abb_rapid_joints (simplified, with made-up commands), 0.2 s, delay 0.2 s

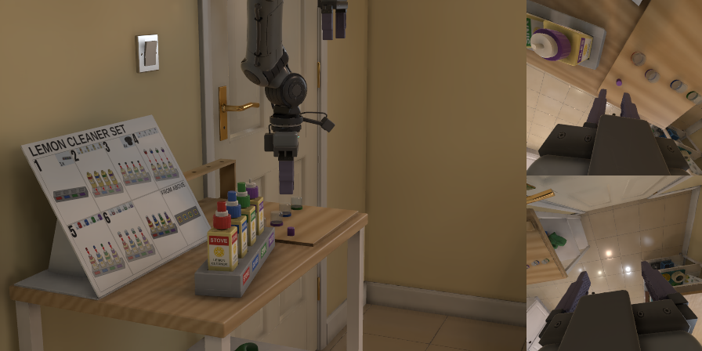R joints -38 111 22 127 -66 3 138, 348 -394 410, 0 0 -100, 0 -100 0, 94. L joints 30 63 -91 114 -41 -42 141, 201 291 120, 0 0 -100, 35 -94 0, 29. Torso joints 760. Base. Camera -477 1834 505, 42 -88 -21, -90 -43 -1
T_ROB_R: MoveAbsJ [-38.0,111.2,22.0,126.6,-66.0,2.9,138.0], v10, fine, tool0;
T_ROB_R: g_MoveTo 94.0;
T_ROB_L: MoveAbsJ [29.9,63.1,-91.0,113.6,-40.9,-42.2,141.4], v10, fine, tool0;
T_ROB_L: g_MoveTo 28.6;
Set_torso [760.5];
Set_base [0.0,0.0,0.0];

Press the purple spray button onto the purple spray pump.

T_ROB_R: MoveAbsJ [-37.8,111.1,22.0,126.6,-66.1,3.0,137.9], v10, fine, tool0;
T_ROB_L: MoveAbsJ [27.0,54.9,-93.6,101.5,-32.5,-40.8,137.6], v300, fine, tool0;
Set_base [-0.1,0.2,0.0];
